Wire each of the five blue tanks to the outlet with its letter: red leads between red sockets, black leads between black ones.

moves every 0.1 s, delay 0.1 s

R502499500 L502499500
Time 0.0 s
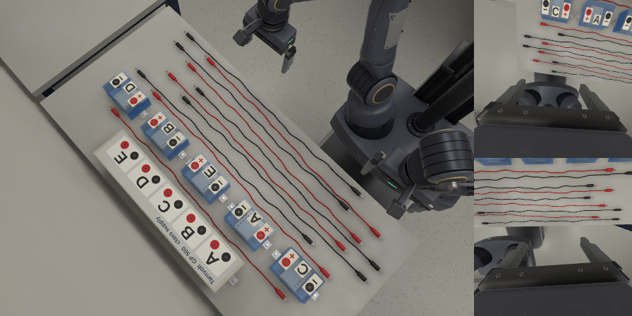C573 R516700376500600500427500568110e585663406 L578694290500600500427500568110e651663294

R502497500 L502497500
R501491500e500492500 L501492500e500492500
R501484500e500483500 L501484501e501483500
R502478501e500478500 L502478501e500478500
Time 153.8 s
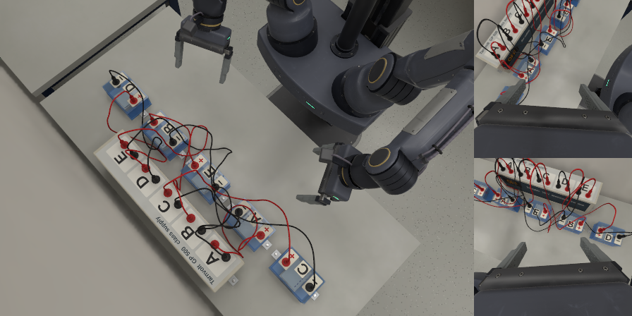C573 R474710369482586453407500537110e515636465 L539710303453586519537500593110e620637344

hold
hold
hold
hold
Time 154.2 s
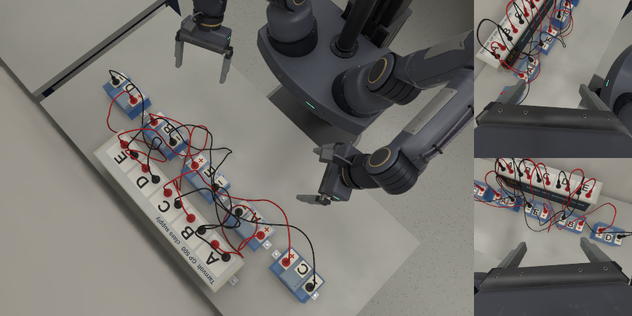C573 R474710369482586453407500537110e515636465 L539710303453586519537500593110e620637344

hold
hold
hold
hold
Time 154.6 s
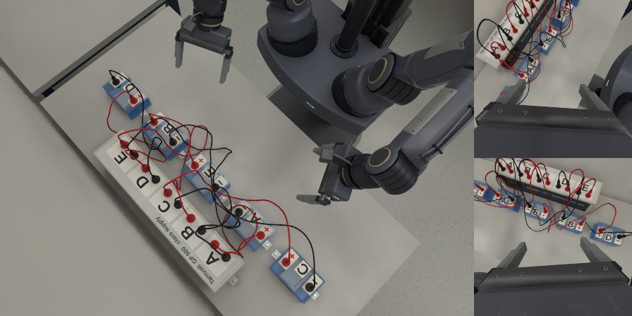C573 R474710369482586453407500537110e515636465 L539710303453586519537500593110e620637344

done
